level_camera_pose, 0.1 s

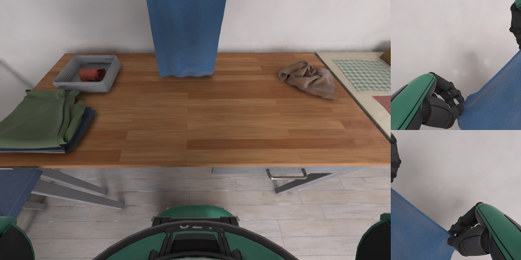R 74 1 612, -18 79 59, -23 -62 75, 0, tips 16 41 125, 23 52 126, 5 50 124, -13 47 122, -27 49 109. L -135 5 611, 18 78 59, -23 62 -75, 0, tips 19 -44 122, 25 -60 126, 4 -56 125, -13 -51 122, -27 -53 109. Base. Head 0 49. Camera 1266, 0 84 55, 100 0 0
R518500403482579559477438575000t500500500i500500500m500500500r500500500l500500500 L466501403518578559477562425000t500500500i500500500m500500500r500500500l500500500 B500500500 E500500

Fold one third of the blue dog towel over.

R518504399482581556477441577000t503534481i496478490m500492496l499500500 L466505399518580557477559423000t500475487i495521491m500508496 E499499
